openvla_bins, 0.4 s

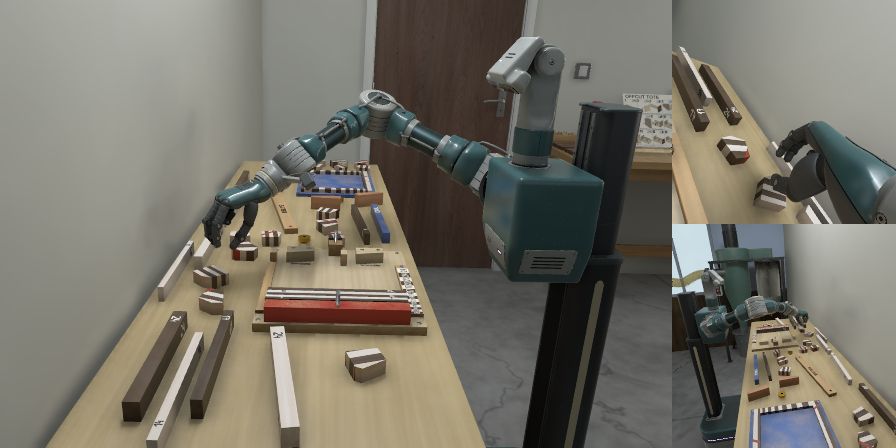R -222 35 1121, -32 94 10, -76 -20 -62, 24, tips 15 28 125, 24 66 126, 6 67 125, -10 40 66, -21 39 59. Base. Camera 1316, 3 -95 -32

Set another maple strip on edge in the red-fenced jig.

63 121 160 125 206 158 69 128 128 128 128 128 128 128 128 128 128 128 128 128 128 128 128 128 128
